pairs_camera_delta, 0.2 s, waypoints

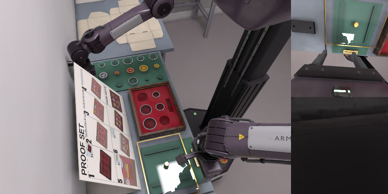R -259 -52 1003, 1 59 81, -23 -79 57, 57. L 181 232 723, 1 58 81, -23 -79 57, 81. Base. Camera 822, -1 -58 -81

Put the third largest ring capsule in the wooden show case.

R: position x=+0 y=+4 z=+5 | L: position x=+0 y=+0 z=+0 rotation rx=-0.1 ry=+0.0 rz=+0.0 | base forward=+0 left=+0 turn_left=+0.0
